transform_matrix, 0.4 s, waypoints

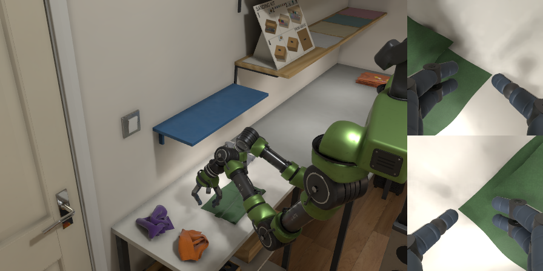R 637 -171 43, 0 0 -100, -83 56 0, 39, tips 0 -29 145, 12 28 147, -12 28 147. L 618 74 44, 0 0 -100, 80 60 0, 39, tips 0 29 145, 12 -28 146, -12 -28 147. Camera -189 1071 1093, 55 -67 -50, -76 -64 1
right matrix: -0.557 -0.830 -0.003 0.637 -0.831 0.557 0.001 -0.171 0.001 0.003 -1.000 0.043; gripper: 0.039; thumb: 0.000 -0.029 0.145; index: 0.012 0.028 0.147; middle: -0.012 0.028 0.147
left matrix: -0.600 0.800 0.001 0.618 0.800 0.600 0.004 0.074 0.003 0.003 -1.000 0.044; gripper: 0.039; thumb: 0.000 0.029 0.145; index: 0.012 -0.028 0.146; middle: -0.012 -0.028 0.147

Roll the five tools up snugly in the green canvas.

right matrix: -0.625 -0.780 -0.005 0.639 -0.780 0.625 0.002 -0.159 0.002 0.005 -1.000 0.022; gripper: 0.037; thumb: 0.000 -0.028 0.145; index: 0.012 0.027 0.147; middle: -0.012 0.027 0.147
left matrix: -0.712 0.702 0.007 0.621 0.702 0.712 0.004 0.059 -0.002 0.008 -1.000 0.023; gripper: 0.038; middle: -0.012 -0.027 0.147
